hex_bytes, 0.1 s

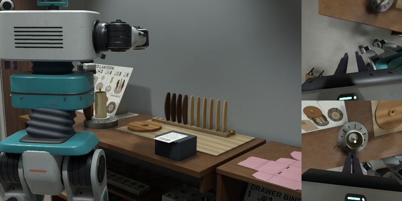R -304 336 1802, 0 100 0, 44 0 -90, 5. L -613 174 1658, 0 100 0, 92 0 -39, 30. Base. Camera 482, 0 19 98, 100 0 0

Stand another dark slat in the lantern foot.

800800800800800800FF8800800800800800800C49800800800
